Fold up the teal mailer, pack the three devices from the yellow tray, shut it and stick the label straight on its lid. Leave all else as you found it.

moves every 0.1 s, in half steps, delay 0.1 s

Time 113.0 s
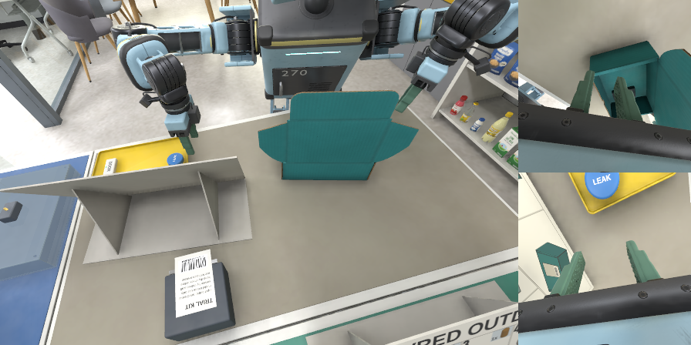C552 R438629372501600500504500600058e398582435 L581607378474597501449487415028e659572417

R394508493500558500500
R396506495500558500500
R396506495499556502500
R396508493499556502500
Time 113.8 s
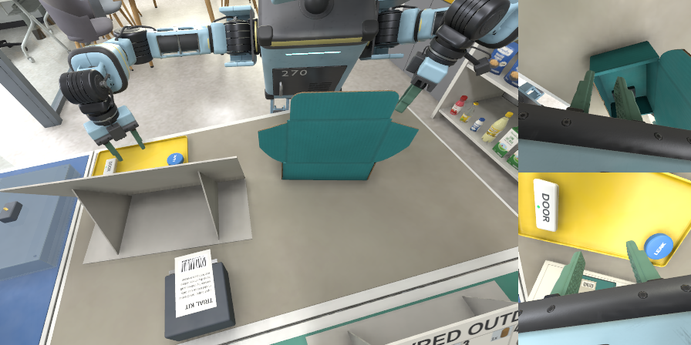C552 R389633370501600500583499556058e393588446 L581607378474597501449487415028e659572417

R396508494500558500500
R403508494500554500500
R441504494499532502500
hold
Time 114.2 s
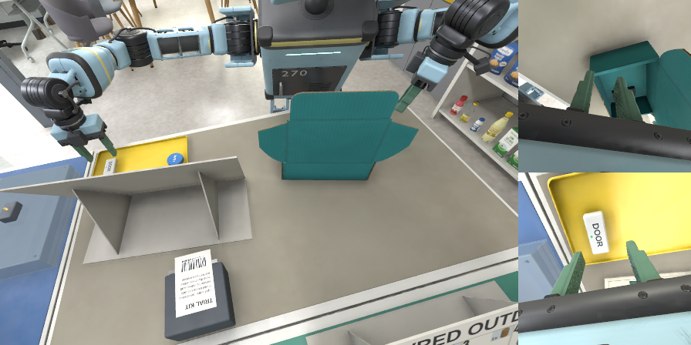C552 R370634369501600500598499522058e394588441 L580607378474597501449487415028e659572417

R501498498499500502500
hold
R500504500
R497530501500502500500
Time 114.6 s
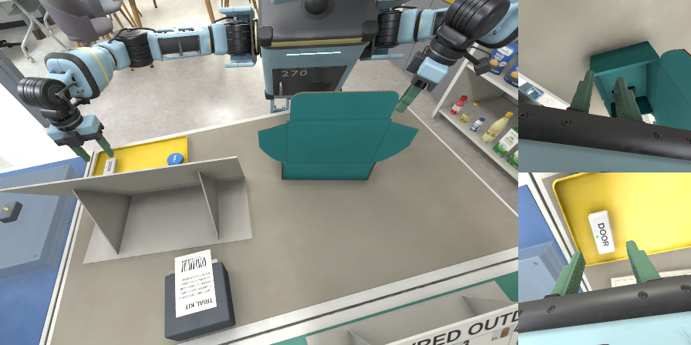C552 R370634369500600500598500522058e394588441 L581607378474597501449487415028e659572417

R496554505500504500500
R496560505
R499550502
R500534500
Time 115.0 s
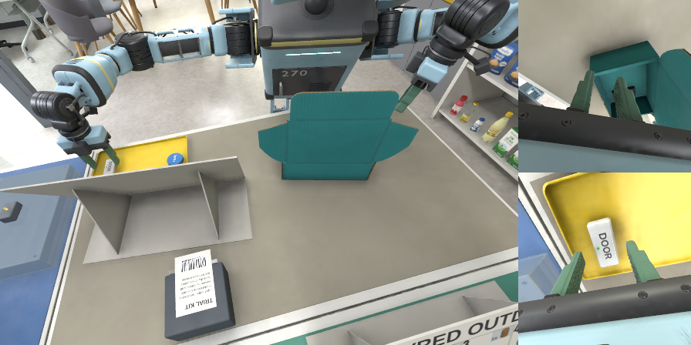C552 R369646370500600500598500520058e393592443 L581607378474597501449487415028e659572417

R500520500
R500510500
hold
hold
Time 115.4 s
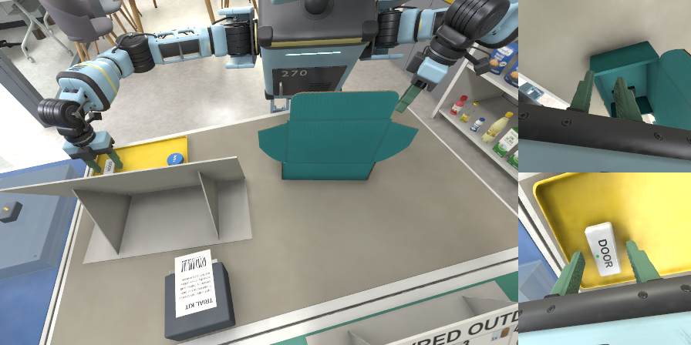C552 R369648370500600500598500520058e393593443 L581607378474597501449487415028e659572417

R500498500500500500462
hold
hold
hold
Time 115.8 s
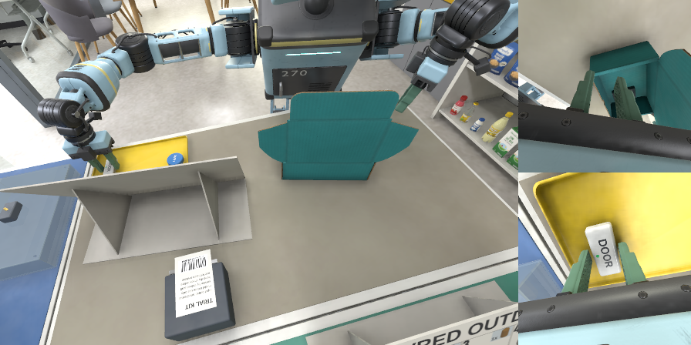C552 R369648370500600500598500520031e393593443 L581607378474597501449487415028e659572417

hold
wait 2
R501490498
R500472500
R500442500
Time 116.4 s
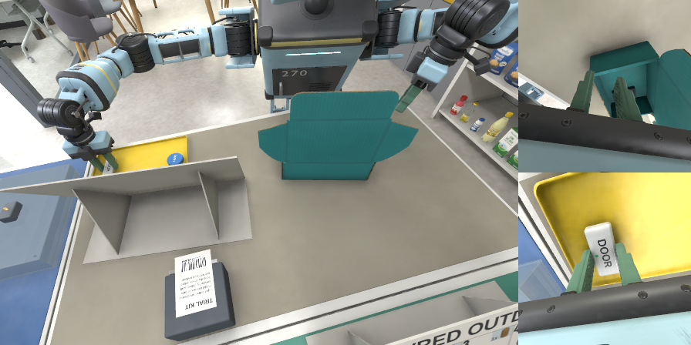C552 R369647370500600500598500520031e393592443 L581607378474597501449487415028e659572417

R500424500e505474493
R502446501e504476495
R500482500
R500500500
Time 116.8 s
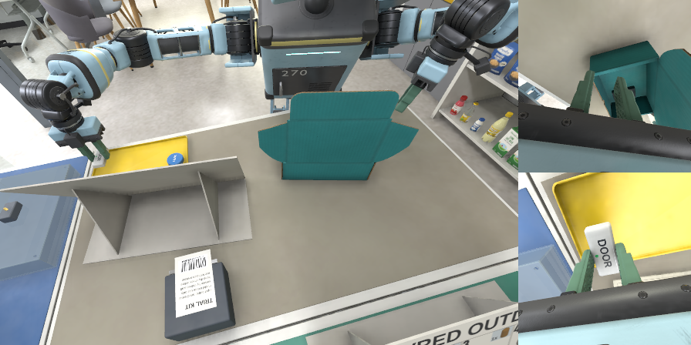C552 R369635370500600500598500520031e394588442 L581607378474597501449487415028e659572417

R500500500
R508498501500496500500
R547494506500478500500
R588490514500460500500
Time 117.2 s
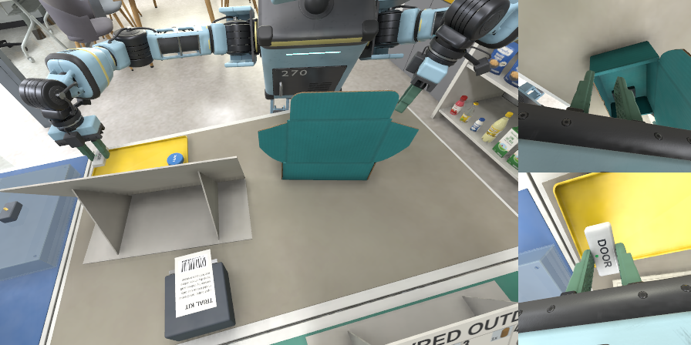C552 R370635370500600500598500521031e394588442 L581607378474597501449487415028e659572417

R610488519500452500500
R614488519500450500500
R612488518501450498500
R612488518501450498500
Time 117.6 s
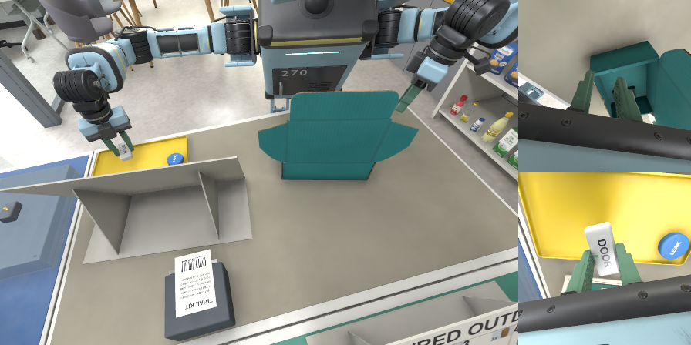C552 R392633373499600499585501552031e391590449 L581607378474597501449487415028e659572417

R612488518503448499500e503488497
R612488518503448499500
R615488517501450498500
R615488517501450498500
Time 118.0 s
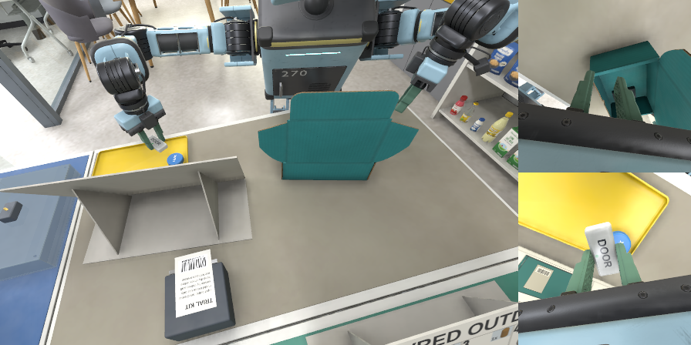C552 R416630377500600500559500581031e392588449 L581607378474597501449487415028e659572416

R612488518500448500500
R612488518500448500500e518474460
R613488516501450498500e522470455
R615488517501450498500e529468447
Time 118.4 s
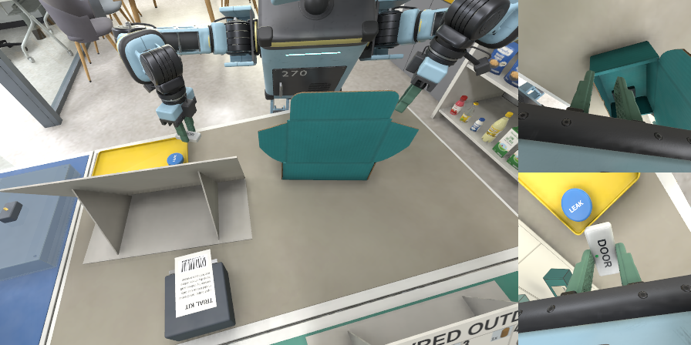C552 R440627381499600499525501597031e395584442 L581607378474597501449487415028e659572417

R614490519503450499500e536468440
R613490516501450498500e543468437
R613488516501448498500e550468435
R613488516501448498500e560468432
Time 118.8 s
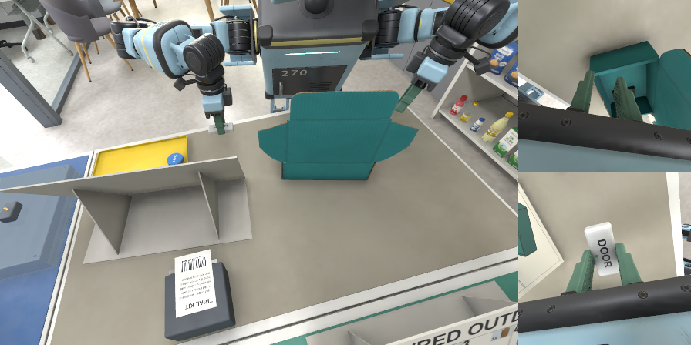C552 R465625385500600500487500599031e403577429 L581607378474597501449487415028e659572417

R613488516500450500500e567470430
R614490512500450500500e576474429
R614492502501450498500e585476432
R613494491501450498500e593482435
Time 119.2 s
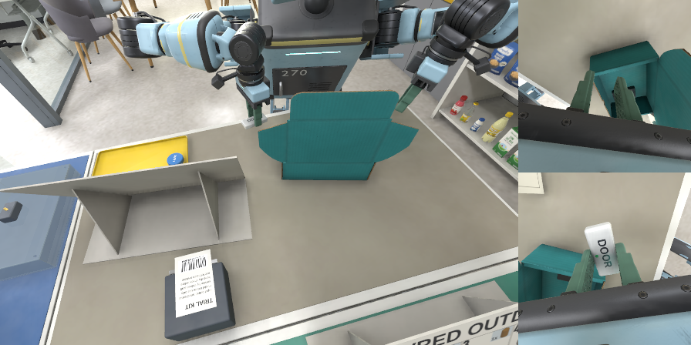C552 R489622388499600500450500587031e418570414 L581607378474597501449487415028e659572417

R612496482501450498500e598490439
R610498475501450498500e598498445
R608500470498450499500e599504452
R609500468498450499500e603506460
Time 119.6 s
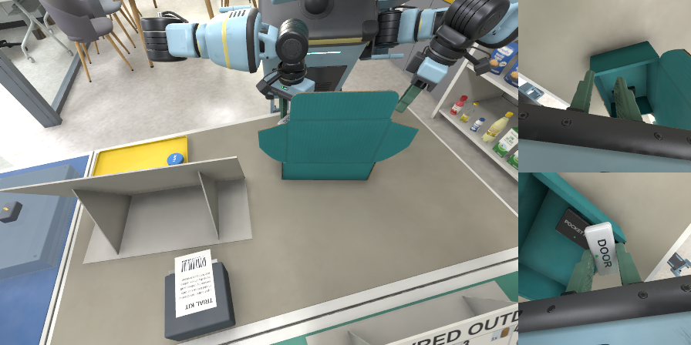C552 R514621385500600501421499562031e439568400 L581607378474597501449487415028e659572417

R609500468500450500500e607508467
R607500465500450500500e609514474
R607500465499450497500e608516483
R600500469499454497500e603514491
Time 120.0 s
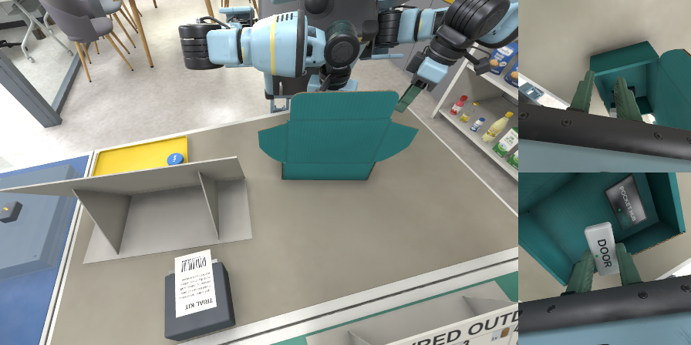C552 R538621378499600501404499528031e463570393 L581607378474597501449487415028e659572417

R562500481498470499500
R520500492
hold
hold
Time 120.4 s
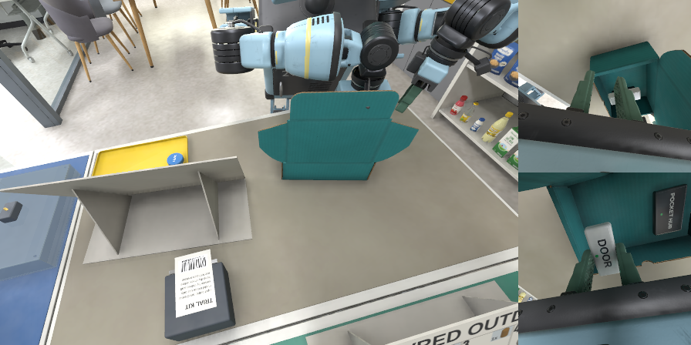C552 R552621374500600500400500505031e478572392 L581607378474597501449487415028e659572417

hold
hold
R501514498
R501532498500498500500
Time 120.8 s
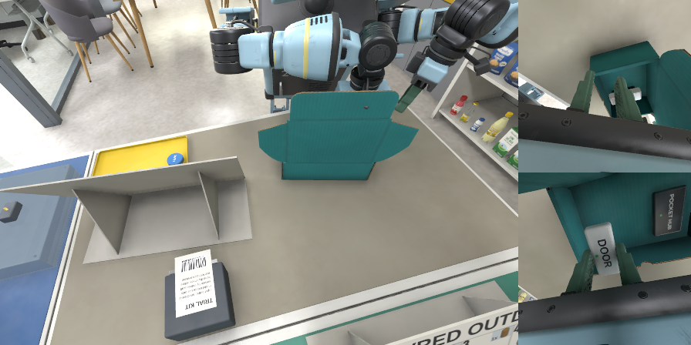C552 R552621374500600500400500505031e477572392 L581607378474597501449487415028e659572417

R501562498
R500584500
R500588500
R500580500
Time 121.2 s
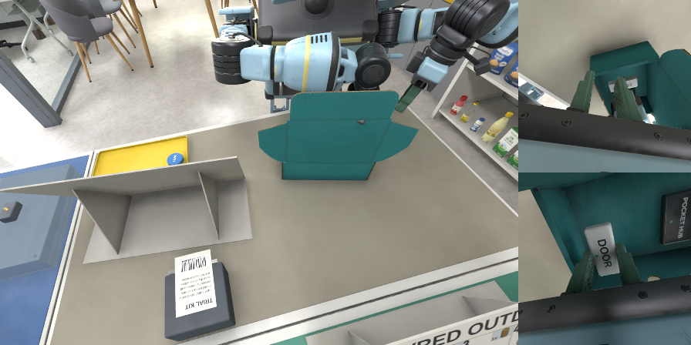C552 R552636373500600500400500504031e477581389 L581607378474597501449487415028e659572417

R500558500
R500536500
R500520500
R500510500500500500511
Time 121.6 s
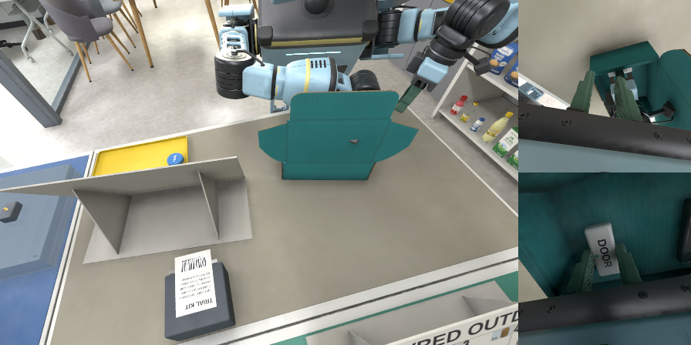C552 R552647373500600500400500504031e477585388 L581607378474597501449487415028e659572417

R500504500
hold
hold
R500496500
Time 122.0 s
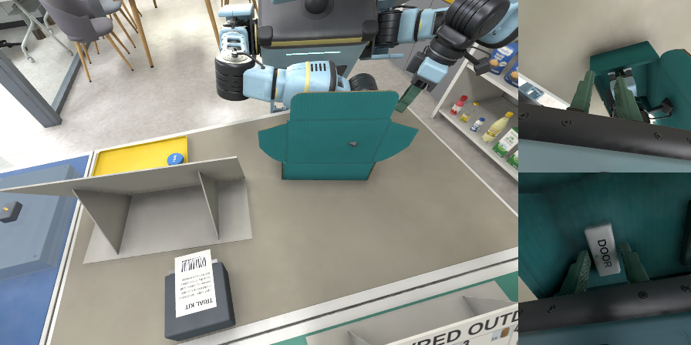C552 R552648373500600500400500504042e477586388 L581607378474597501449487415028e659572417

R500480500
R500466500e501474504
R500474500
hold
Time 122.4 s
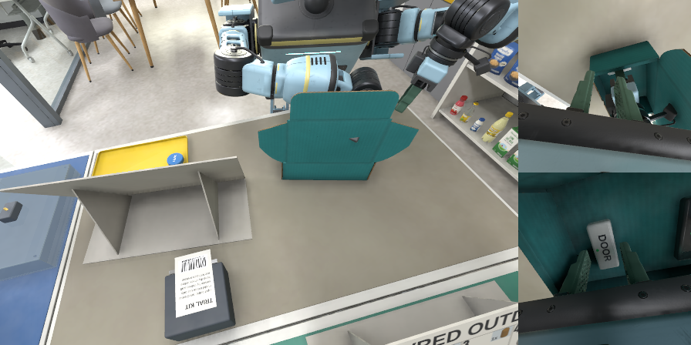C552 R552643373500600500400500504042e477582389 L581607378474597501449487415028e659572417

hold
hold
R501460503
R500420506
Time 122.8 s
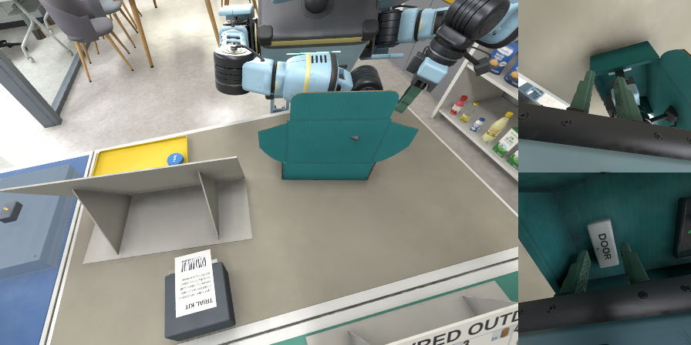C552 R552643373500600500400500504042e477582389 L581607378474597501449487415028e659572417

R499404508
R491414507500502500500
R454448503500508500500
R413482499500514500500
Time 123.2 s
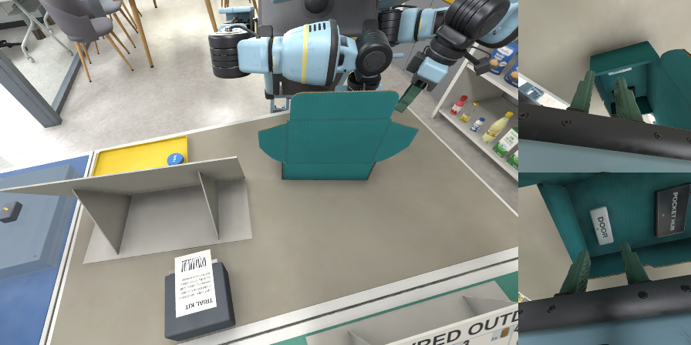C552 R550624375500600500400500506042e476574391 L581607378474597501449487415028e659572417

R391498498500518500500e397492511
R388500499500520500500
R391502502502520501500
R392500500502518501500
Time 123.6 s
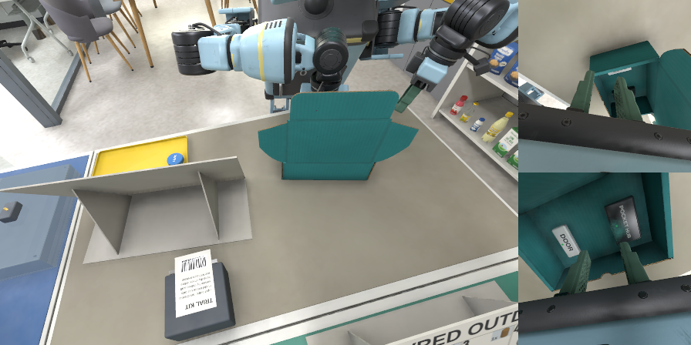C552 R527623375501600499402501519042e455572393 L581607378474597501449487415028e659572417

R390500500502518501500e403504536
R390500500499518502521e406500544
R390500500499518502500
R390500500502520501500
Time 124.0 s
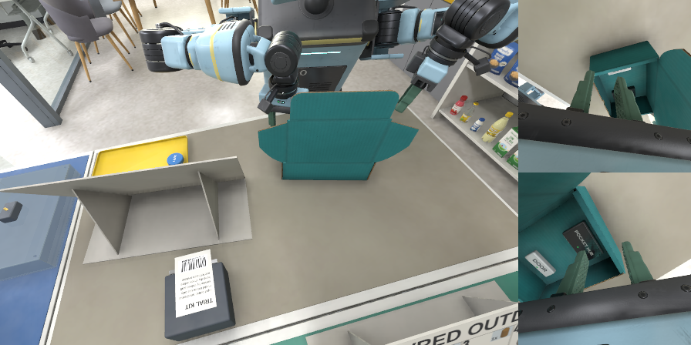C552 R500623375500600499406500534062e429574403 L581607378474597501449487415028e659572417

R391500498502520501500
R392500500499518502500
R392502500499518502500e432516561
R392502500500518500500e436512567
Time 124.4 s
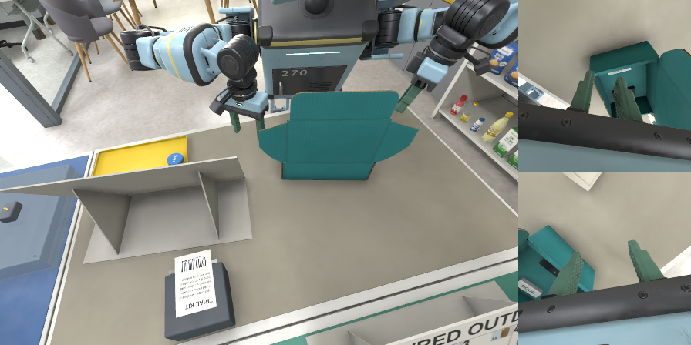C552 R479623375500600500411500546063e416577412 L581607378474597501449487415028e659572417

R392506500500518500500
R392512500501520503500
R392520499502520501500
R392524499500518500500
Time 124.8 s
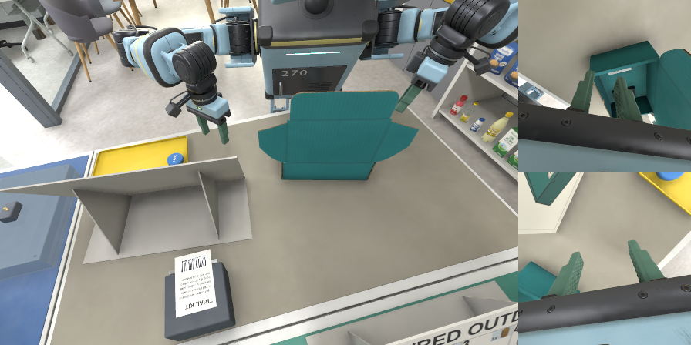C552 R453626375501600500420500560063e400583430 L581607378474597501449487415028e659572417

R394526501499518502500
R396528502499520502500e472520556
R396528500500518500500e478514550
R401526499500516500500
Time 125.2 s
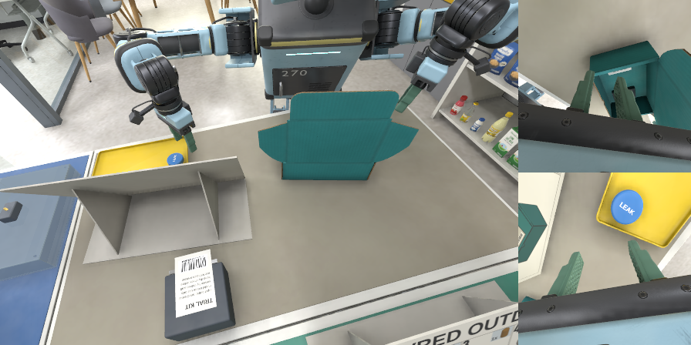C552 R432631375500600500428500569063e395588439 L581607378474597501449487415028e659572417

R439518500499512502500
hold
hold
hold
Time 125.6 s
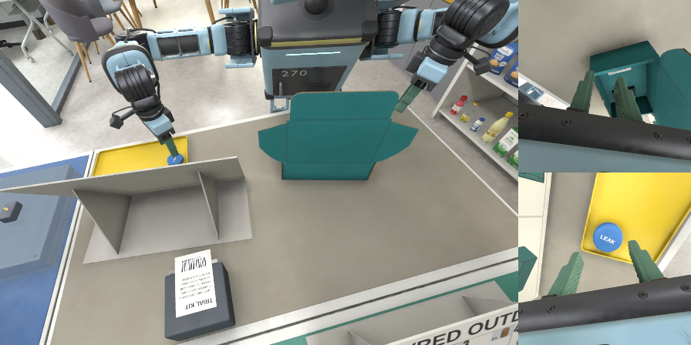C552 R422634375500600500433500574063e393590445 L581607378474597501449487415028e659572417

hold
hold
R497528503500500500509
R495556507
R496562505
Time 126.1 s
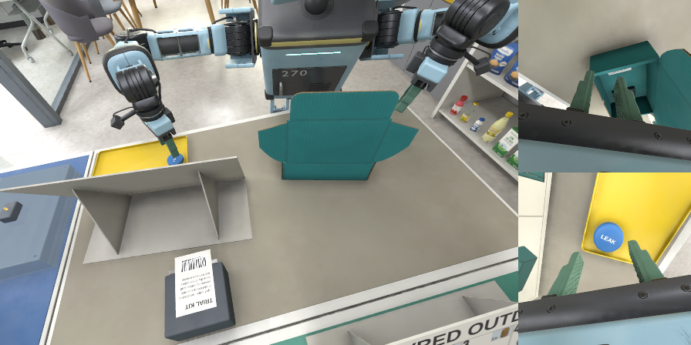C552 R421638375500600500433500574071e392592446 L581607378474597501449487415028e659572417

R497550501
R500534500
R500520500
R500508500
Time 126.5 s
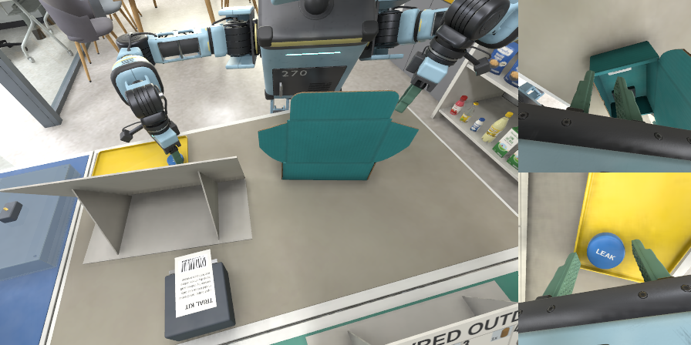C552 R421648376500600500433500574072e392594447 L581607378474597501449487415028e659572417

R500506500
hold
R500506500502500501469
hold
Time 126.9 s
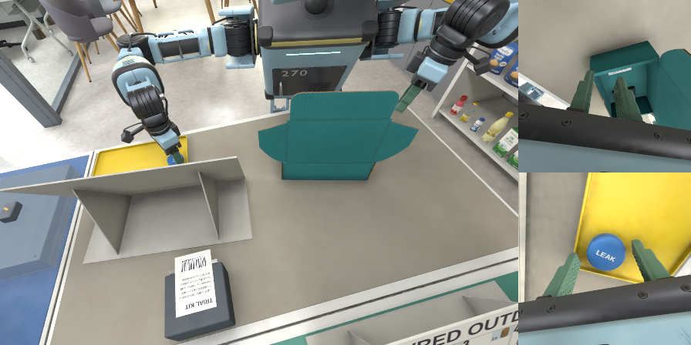C552 R421648376500600499433501574071e392594447 L581607378474597501449487415028e659572417

hold
hold
hold
hold
